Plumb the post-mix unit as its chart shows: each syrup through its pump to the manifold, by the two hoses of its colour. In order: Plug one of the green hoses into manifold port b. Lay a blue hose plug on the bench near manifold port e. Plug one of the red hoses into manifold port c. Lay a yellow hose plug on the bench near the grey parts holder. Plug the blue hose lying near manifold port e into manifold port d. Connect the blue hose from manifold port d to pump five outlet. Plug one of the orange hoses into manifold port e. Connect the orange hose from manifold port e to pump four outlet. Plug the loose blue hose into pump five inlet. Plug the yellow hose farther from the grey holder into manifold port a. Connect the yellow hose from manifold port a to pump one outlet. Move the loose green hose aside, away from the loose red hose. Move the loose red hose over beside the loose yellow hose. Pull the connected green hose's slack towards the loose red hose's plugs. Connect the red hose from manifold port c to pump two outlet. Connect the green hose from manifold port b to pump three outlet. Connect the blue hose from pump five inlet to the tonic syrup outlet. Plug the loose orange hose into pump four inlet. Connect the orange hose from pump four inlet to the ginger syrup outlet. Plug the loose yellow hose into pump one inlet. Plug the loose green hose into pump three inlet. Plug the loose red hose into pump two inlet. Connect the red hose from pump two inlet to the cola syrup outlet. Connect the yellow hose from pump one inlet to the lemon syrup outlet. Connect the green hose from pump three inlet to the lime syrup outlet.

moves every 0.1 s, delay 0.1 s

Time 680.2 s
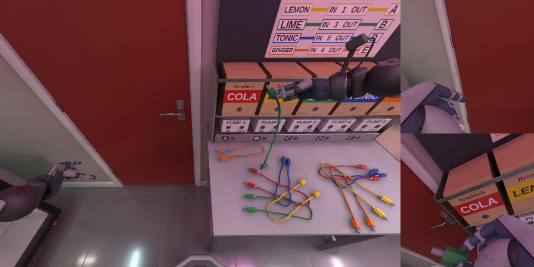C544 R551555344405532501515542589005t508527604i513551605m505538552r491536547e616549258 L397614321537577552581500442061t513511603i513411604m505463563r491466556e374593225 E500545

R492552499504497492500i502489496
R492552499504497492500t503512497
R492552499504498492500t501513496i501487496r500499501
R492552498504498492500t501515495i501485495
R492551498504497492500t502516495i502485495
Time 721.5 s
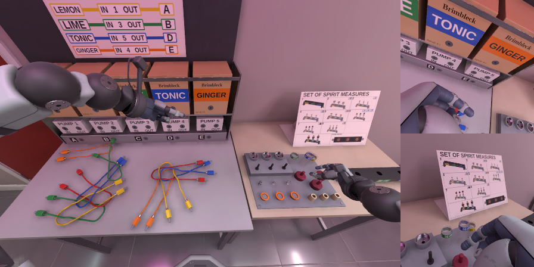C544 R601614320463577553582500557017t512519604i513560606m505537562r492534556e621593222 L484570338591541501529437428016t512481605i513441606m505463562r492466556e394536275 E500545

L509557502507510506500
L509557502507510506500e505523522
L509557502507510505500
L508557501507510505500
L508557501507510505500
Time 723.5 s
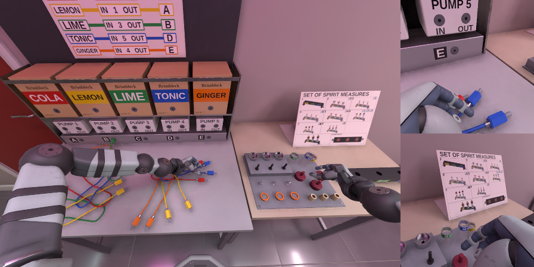C544 R601615319463577553582500557017t512519604i513560606m505537562r492534556e621593221 L499649341571568484494484402016t512481605i513441606m505463562r492466556e408573301 E500545

L515504500519498500500
L515505500518499499500
L511508500515499499500
L507513499510499499500
L503515500505499499500
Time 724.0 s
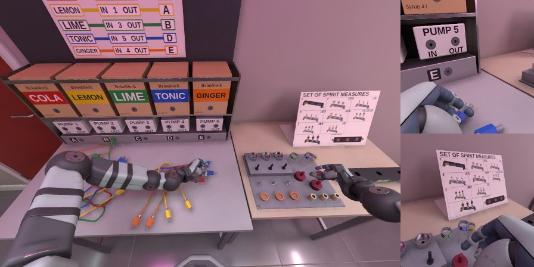C544 R601615319463577553582500557017t512519604i513560606m505537562r492534556e621593221 L506651342572569506496513401016t512481605i513441606m505463562r492466556e414584303 E500545

L500514499
L499510499
L499507499500500500500
hold
hold
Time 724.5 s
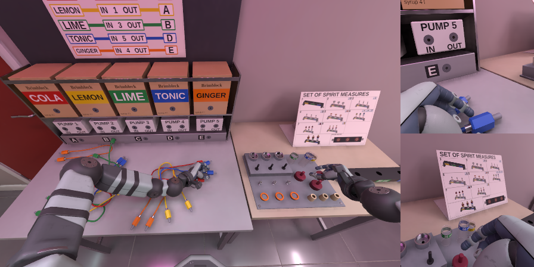C544 R601615319463577553582500557017t512519604i513560606m505537562r492534556e621593221 L508658343572568511497519402016t513481605i513441606m505463562r492466556e417590304 E500545

Lt498501499
Lt498502499
L499501499t497502500
Lt497502500
Lt496502500
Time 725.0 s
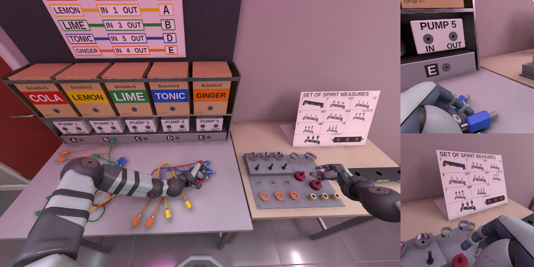C544 R601615320463577553582500557017t512519604i513560606m505537562r492534556e621593221 L508659343572568511497519402015t514480604i513441606m505463562r492466556e417590304 E500545

hold
Lt498499500i500504499
Lt498495501i500506500
Lt499491501
Lt498496500i500505500
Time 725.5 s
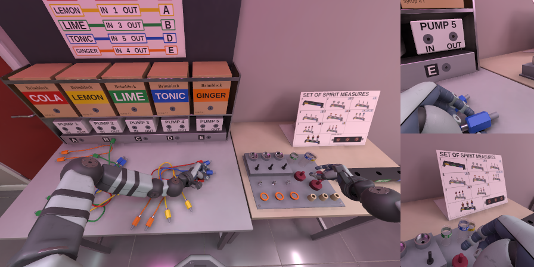C544 R601615320463577553582500557017t512519604i513560606m505537562r492534556e621593221 L508659343572568511497519402013t514479604i513444605m505463562r492466556e417590304 E500545

Lt498495500i500505500
Lt499489497i502512497m500500499r500500499
Lt500477491i504523490m500500497r500500497
Lt502470486i506529485
L499498499t501477491i504523490m500500497
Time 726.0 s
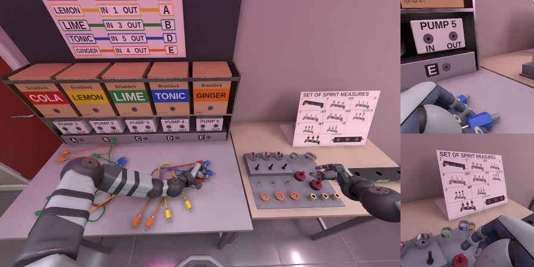C544 R601615320463577553582500557017t512519604i513560606m505537562r492534556e621593221 L508659343572568511497519402005t515473605i514448606m505463561r492466555e417590304 E500545

L499492499t500485495i502515495m500500497r500500498e496498499
L499484499t499490497i502510497r500500498
L499475499499499499500t499491497i502509497m500500497r500500498
L499467499497498498500t499492498i501508498r500500498
L498460499496497496500t500493498i501507498m500500498r500500498
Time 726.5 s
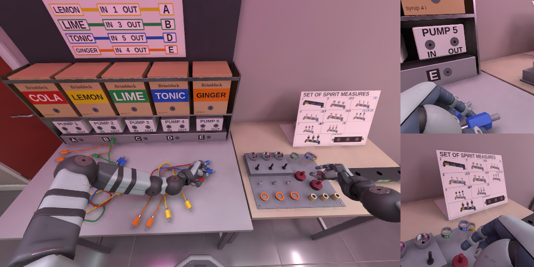C544 R601614319463577553582500557017t512519604i513560606m505537562r492534556e621593221 L507653343572568511498518402006t514474605i513448606m506463557r492466551e415586303 E500545

L498456499494496495500t501491498i501508498r500499498
L495455498493495495500m500500499
L492455497492494494500r500499499
L489456497491494493500r500499500e485473489
L487457497491494493500t501493498
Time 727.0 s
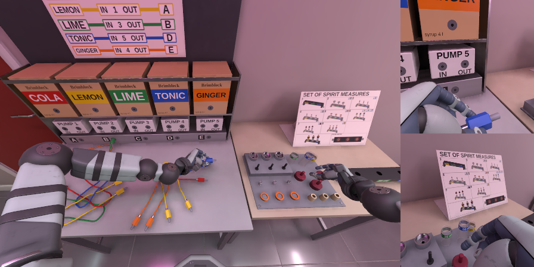C544 R601614319463577553582500557017t512519604i513560606m505537562r492534556e621593221 L506630342577563510508507401006t513474605i513447606m506463555r492465549e408570301 E500545

L485458496491493493500i501507498m500500501
L485457495492492492500i501508498
L485458495492492491500t501492498
L485458496492492491500
L485457496492492491500t501493498i500507498m500500499
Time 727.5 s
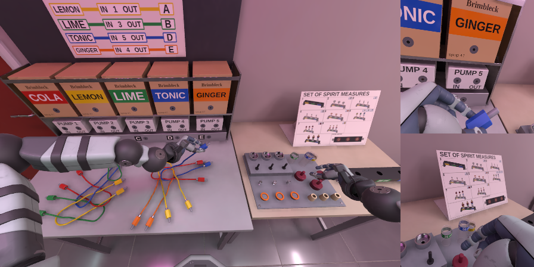C544 R601614319463577553582500557017t512519604i513560606m505537562r492534556e621593221 L500608341583554512519491402006t514474605i513447606m506463555r492465549e400555293 E500545

L485457495492491491500t501494498
L485458495492491491500m500500501r500500501
L485458495492491491500t501492498i501508498e492484482
L486458495493491491500t502488497i502511496m499500500
L486458495493491491500t502483495i503516494m500500499r500500499
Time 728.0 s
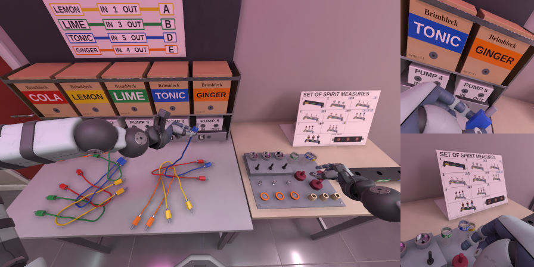C544 R601614320463577553582500557017t512519604i513560606m505537562r492534556e621593222 L491583339589540519533470410006t514474605i513448606m506463556r492465550e395544282 E500545

L485458495494490491500t502481494i503519493m500500498r500499498
L485457494494490490500t503479492i504521492
L486458494494490490500i504520492m500499498
L486457495494490490500t502482493i503518493r500500499
L486458495495489490500t502485495i502516494
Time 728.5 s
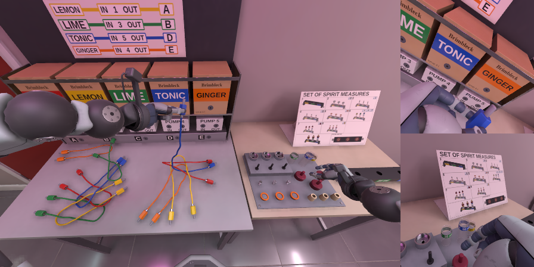C544 R601614320463577553582500557017t512519604i513560606m505537562r492534556e621593222 L484560338591527532542454422005t514473605i513448606m506463554r492464548e392536272 E500545

L486458495495489490500t502487495i499515494
L486458494495489491500t503487496i502515495e504488490
L486458494495489490500t503485495i503516494
L486459494495489490500t503479493i504520492
L488461494496490491500t502477491i504522490
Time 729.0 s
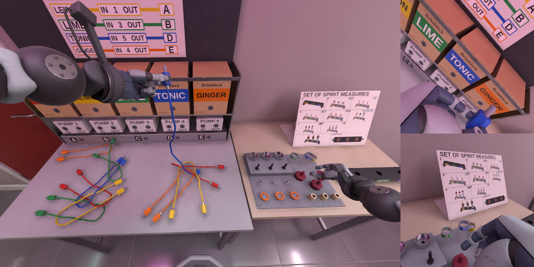C544 R601614320463577553582500557017t512519604i513560606m505537562r492534556e621593222 L476538336586515548546438437006t515473605i513448606m506462553r492464547e393529265 E500545

L491470495497492493500t503477491i502523490
L493480497498494495500t505479492
Li502521491
L498498499t504481493i503519493
Lt502482494i503517494
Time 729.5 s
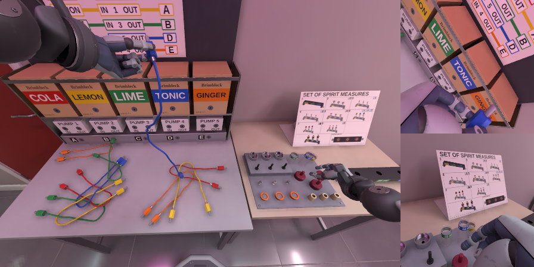C544 R601614320463577553582500557017t512519604i513560606m505537562r492534556e621593222 L472524335581509558547430446005t515473605i513448605m506462553r492464547e396524261 E500545

Lt500483494i503516494
Lt500485495
Lt499487496i502514495
Lt500488496
hold
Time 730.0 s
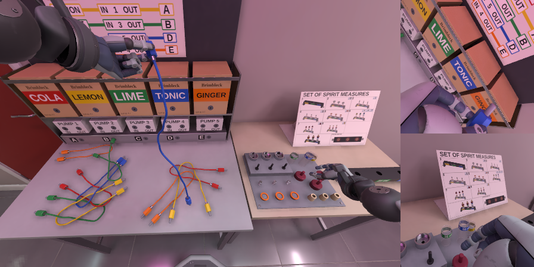C544 R601614320463577553582500557017t512519604i513560606m505537562r492534556e621593222 L472524335581509558547430446003t516471604i513449605m506462553r492464547e396524261 E500545

Li502513496
Lt500489496i502512496
hold
Lt501491497i502511496
Li502510497
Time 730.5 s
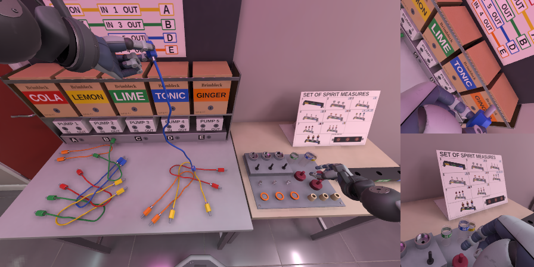C544 R601614320463577553582500557017t512519604i513560606m505537562r492534556e621593222 L472524335581509559547430446004t515472604i513449605m506462553r492464547e396524261 E500545

Lt501488496i502512496
Lt501484495i502516494
hold
hold
Li503516494
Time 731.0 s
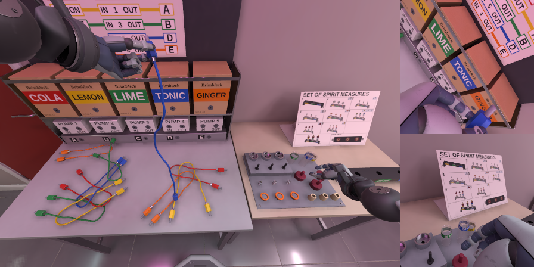C544 R601614320463577553582500557017t512519604i513560606m505537562r492534556e621593222 L472524335581509558547430446005t515473605i513449606m506462553r492464547e396524261 E500545

Lt502485495i503514495
Lt501486495i502513495
Lt501487496
hold
Lt502482493i503518493
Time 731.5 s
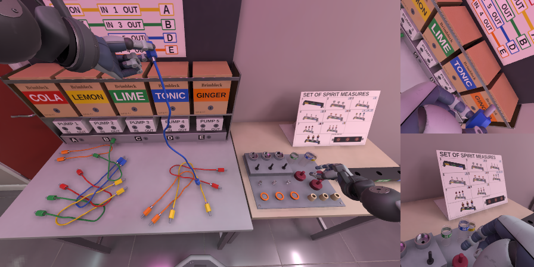C544 R601614320463577553582500557017t512519604i513560606m505537562r492534556e621593222 L472524335581509558547430446006t515473605i513448605m506462553r492464547e396524261 E500545

Lt502477491i504522491
Lt503476490i505524490
Lt503475490i505525489
hold
Lt502476490i505524489
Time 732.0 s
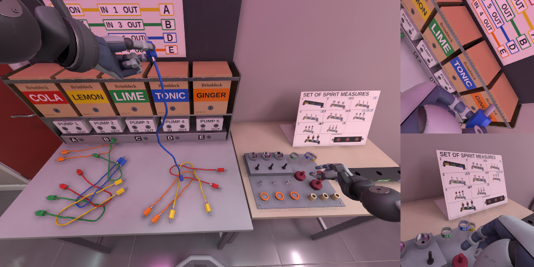C544 R601614320463577553582500557017t512519604i513560606m505537562r492534556e621593222 L472524335581509558547430446005t515473605i513448605m506462553r492464547e396524261 E500545

Lt501479492i504521491
Lt501481493i503519493
Lt501482493i503518493
Lt501483494i503517494
Lt501485495i503516494
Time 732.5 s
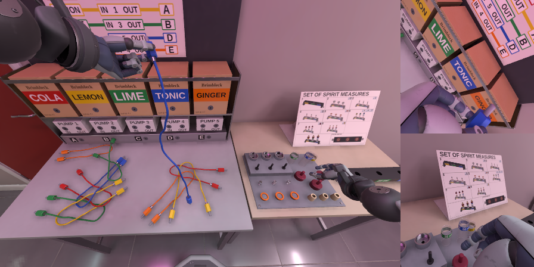C544 R601614320463577553582500557017t512519604i513560606m505537562r492534556e621593222 L472524335581509558547430446005t515473605i513448606m506462553r492464547e396524261 E500545

hold
hold
hold
hold
hold
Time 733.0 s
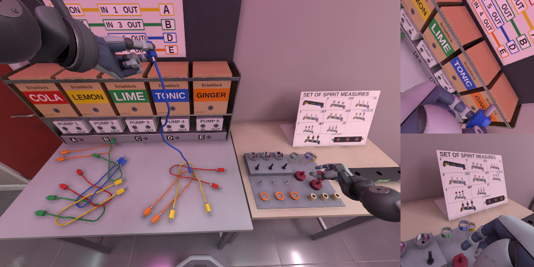C544 R601614320463577553582500557017t512519604i513560606m505537562r492534556e621593222 L472524335581509558547430446005t515473605i513448606m506462553r492464547e396524261 E500545

hold
hold
hold
hold
hold
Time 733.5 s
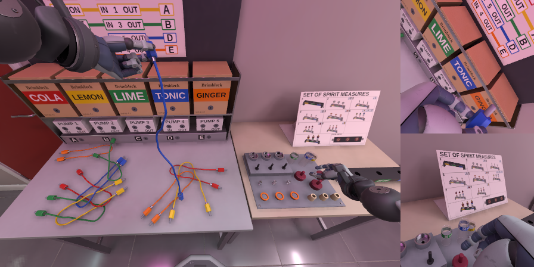C544 R601614320463577553582500557017t512519604i513560606m505537562r492534556e621593222 L472524335581509558547430446005t515473605i513448606m506462553r492464547e396524261 E500545

hold
hold
hold
hold
hold
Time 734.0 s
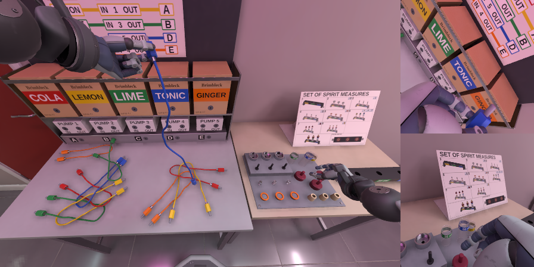C544 R601614320463577553582500557017t512519604i513560606m505537562r492534556e621593222 L472524335581509558547430446005t515473605i513448606m506462553r492464547e396524261 E500545

hold
hold
hold
hold
hold
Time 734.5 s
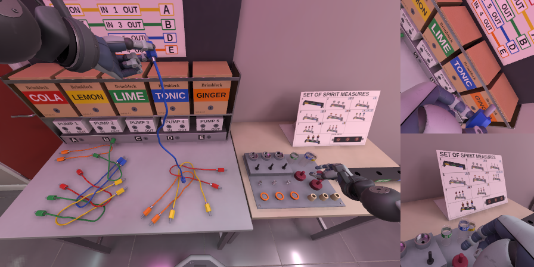C544 R601614320463577553582500557017t512519604i513560606m505537562r492534556e621593222 L472524335581509559547430446005t515473605i513448606m506462553r492464547e396524261 E500545

hold
hold
hold
hold
hold
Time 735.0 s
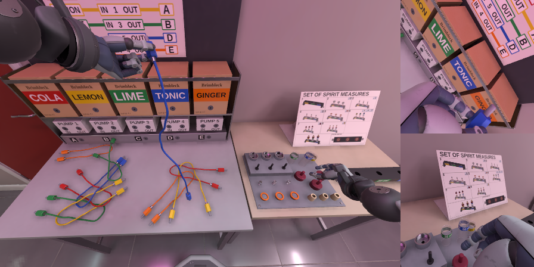C544 R601614320463577553582500557017t512519604i513560606m505537562r492534556e621593222 L472524335581509558547430446005t515473605i513448606m506462553r492464547e396524261 E500545

hold
hold
hold
hold
hold
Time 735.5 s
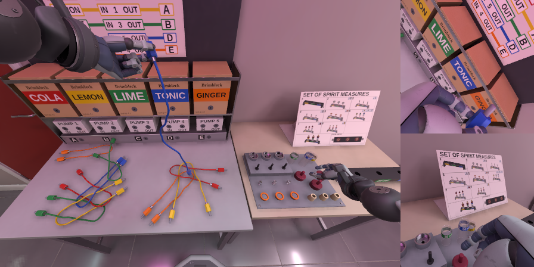C544 R601614320463577553582500557017t512519604i513560606m505537562r492534556e621593222 L472524335581509558547430446005t515473605i513448606m506462553r492464547e396524261 E500545

hold
hold
hold
hold
hold
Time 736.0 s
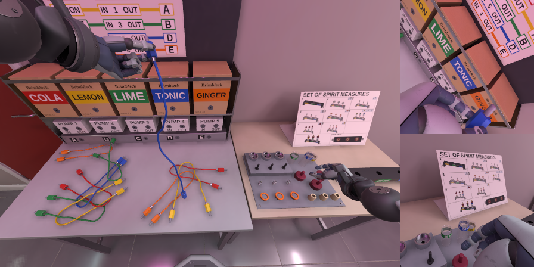C544 R601614320463577553582500557017t512519604i513560606m505537562r492534556e621593222 L472524335581509558547430446005t515473605i513448606m506462553r492464547e396524261 E500545

hold
hold
hold
hold
hold
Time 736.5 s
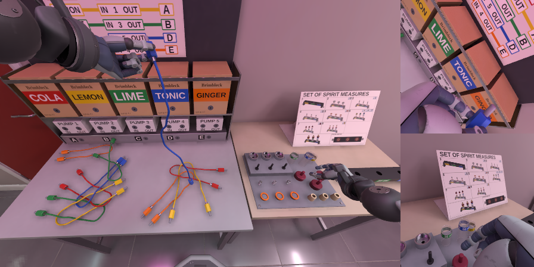C544 R601614320463577553582500557017t512519604i513560606m505537562r492534556e621593222 L472524335581509558547430446005t515473605i513448606m506462553r492464547e396524261 E500545

hold
hold
hold
hold
hold
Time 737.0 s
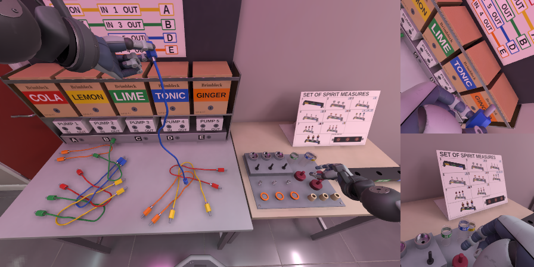C544 R601614320463577553582500557017t512519604i513560606m505537562r492534556e621593222 L472524335581509558547430446005t515473605i513448606m506462553r492464547e396524261 E500545

hold
hold
hold
hold
hold
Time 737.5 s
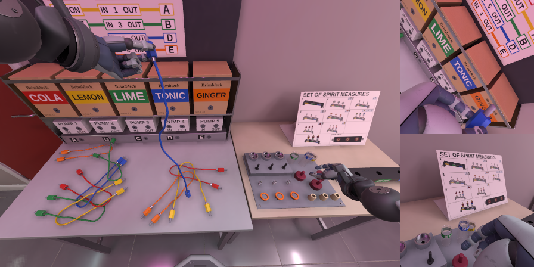C544 R601614320463577553582500557017t512519604i513560606m505537562r492534556e621593222 L472524335581509558547430446005t515473605i513448606m506462553r492464547e396524261 E500545

hold
hold
hold
hold
hold
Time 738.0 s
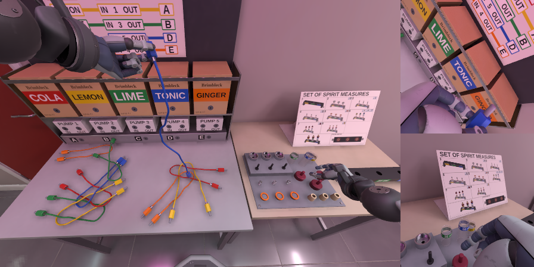C544 R601614320463577553582500557017t512519604i513560606m505537562r492534556e621593222 L472524335581509558547430446005t515473605i513448606m506462553r492464547e396524261 E500545

hold
hold
hold
hold
hold
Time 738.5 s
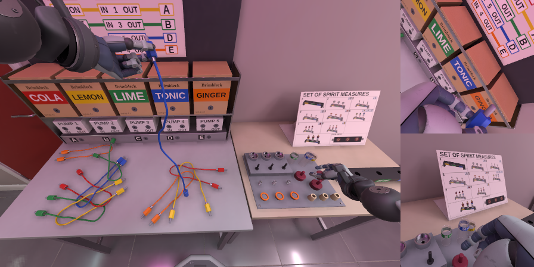C544 R601614320463577553582500557017t512519604i513560606m505537562r492534556e621593222 L472524335581509558547430446005t515473605i513448606m506462553r492464547e396524261 E500545

hold
hold
hold
hold
hold
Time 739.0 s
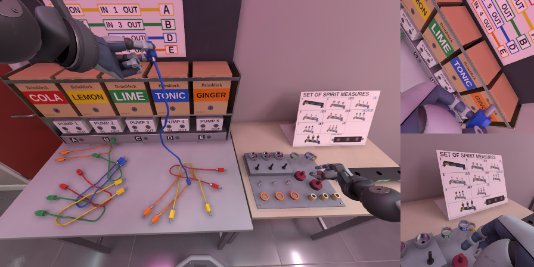C544 R601614320463577553582500557017t512519604i513560606m505537562r492534556e621593222 L472524335581509558547430446005t515473605i513448606m506462553r492464547e396524261 E500545

hold
hold
hold
hold
hold
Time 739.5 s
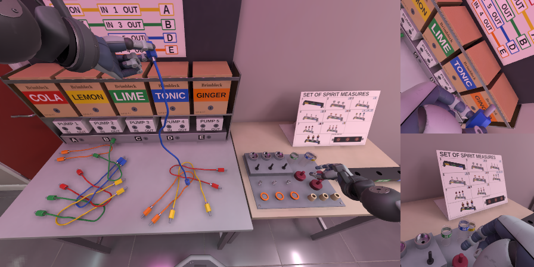C544 R601614320463577553582500557017t512519604i513560606m505537562r492534556e621593222 L472524335581509558547430446005t515473605i513448606m506462553r492464547e396524261 E500545

hold
hold
hold
hold
hold
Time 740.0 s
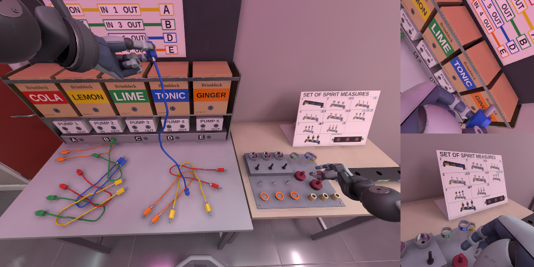C544 R601614320463577553582500557017t512519604i513560606m505537562r492534556e621593222 L472524335581509558547430446005t515473605i513448606m506462553r492464547e396524261 E500545

hold
hold
hold
hold
hold
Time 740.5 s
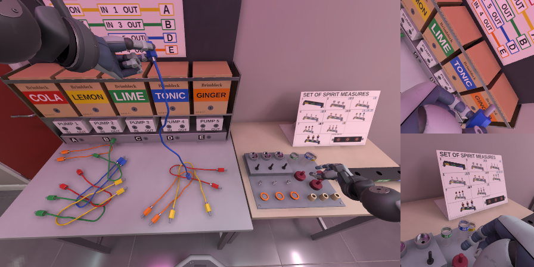C544 R601614320463577553582500557017t512519604i513560606m505537562r492534556e621593222 L472524335581509558547430446005t515473605i513448606m506462553r492464547e396524261 E500545

hold
hold
hold
hold
hold
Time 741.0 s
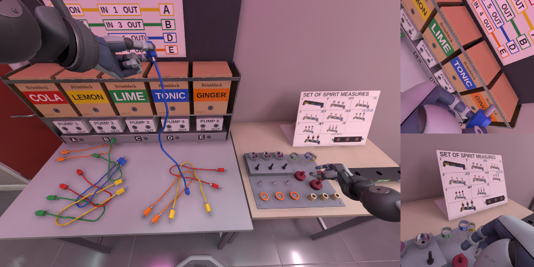C544 R601614320463577553582500557017t512519604i513560606m505537562r492534556e621593222 L472524335581509558547430446005t515473605i513448606m506462553r492464547e396524261 E500545

hold
hold
hold
hold
hold
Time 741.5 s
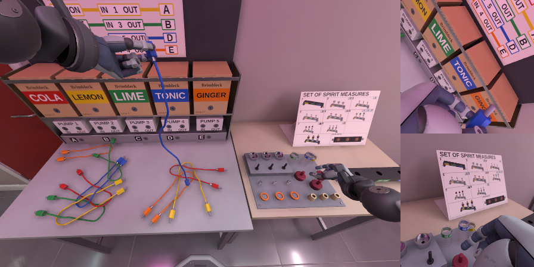C544 R601614320463577553582500557017t512519604i513560606m505537562r492534556e621593222 L472524335581509558547430446005t515473605i513448606m506462553r492464547e396524261 E500545

hold
hold
hold
hold
hold
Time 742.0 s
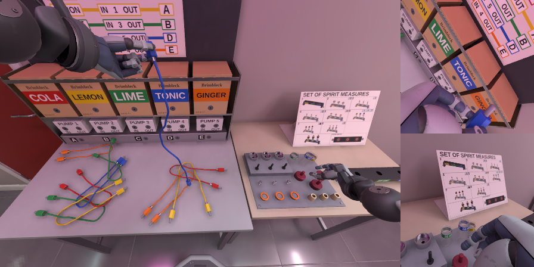C544 R601614320463577553582500557017t512519604i513560606m505537562r492534556e621593222 L472524335581509558547430446005t515473605i513448606m506462553r492464547e396524261 E500545

hold
hold
hold
hold
hold
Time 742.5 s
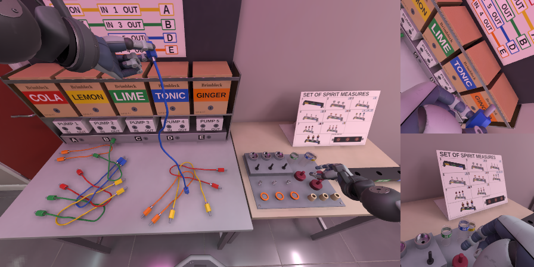C544 R601614320463577553582500557017t512519604i513560606m505537562r492534556e621593222 L472524335581509558547430446005t515473605i513448606m506462553r492464547e396524261 E500545

hold
hold
hold
hold
hold
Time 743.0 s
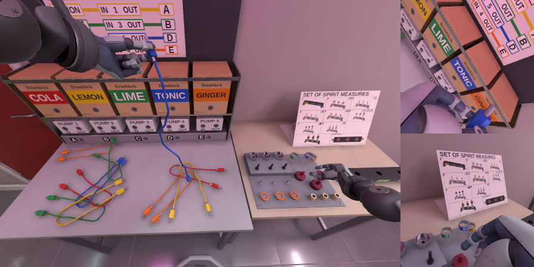C544 R601614320463577553582500557017t512519604i513560606m505537562r492534556e621593222 L472524335581509558547430446005t515473605i513448606m506462553r492464547e396524261 E500545

hold
hold
hold
hold
hold
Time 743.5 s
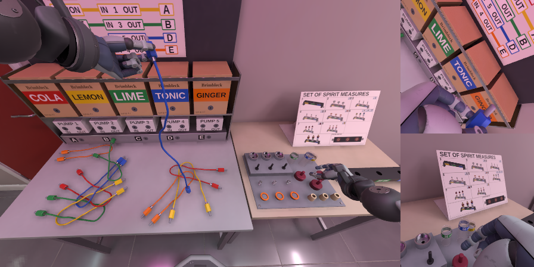C544 R601614320463577553582500557017t512519604i513560606m505537562r492534556e621593222 L472524335581509558547430446005t515473605i513448606m506462553r492464547e396524261 E500545

hold
hold
hold
hold
hold
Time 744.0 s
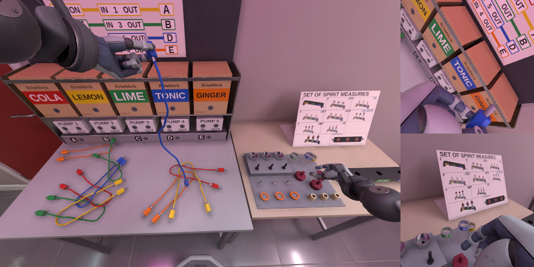C544 R601614320463577553582500557017t512519604i513560606m505537562r492534556e621593222 L472524335581509558547430446005t515473605i513448606m506462553r492464547e396524261 E500545

hold
hold
hold
hold
hold
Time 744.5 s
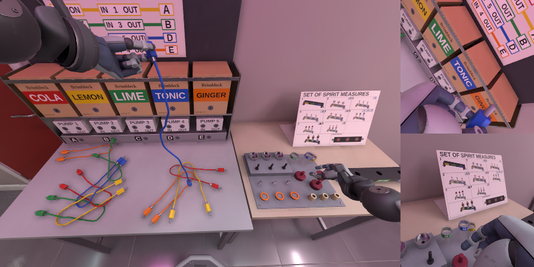C544 R601614320463577553582500557017t512519604i513560606m505537562r492534556e621593222 L472524335581509558547430446005t515473605i513448606m506462553r492464547e396524261 E500545

hold
hold
hold
hold
hold
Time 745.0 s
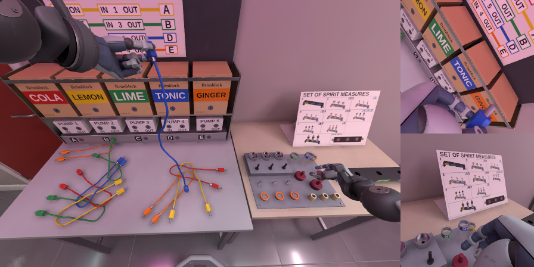C544 R601614320463577553582500557017t512519604i513560606m505537562r492534556e621593222 L472524335581509558547430446005t515473605i513448606m506462553r492464547e396524261 E500545

hold
hold
hold
hold
hold
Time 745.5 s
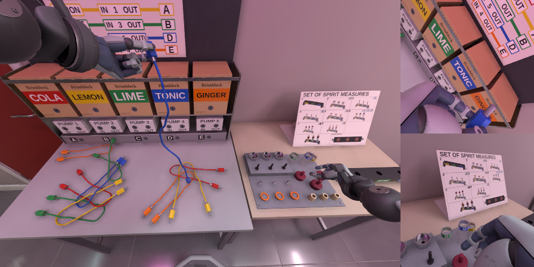C544 R601614320463577553582500557017t512519604i513560606m505537562r492534556e621593222 L472524335581509558547430446005t515473605i513448606m506462553r492464547e396524261 E500545

hold
hold
hold
hold
hold
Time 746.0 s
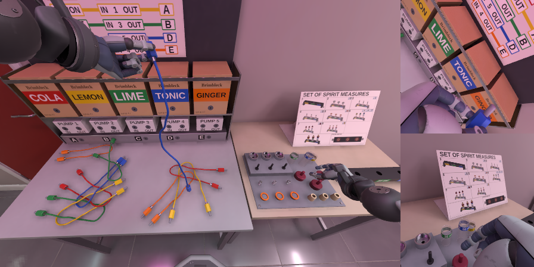C544 R601614320463577553582500557017t512519604i513560606m505537562r492534556e621593222 L472524335581509558547430446005t515473605i513448606m506462553r492464547e396524261 E500545

hold
hold
hold
L506500508501503501500
L515501518502506503500
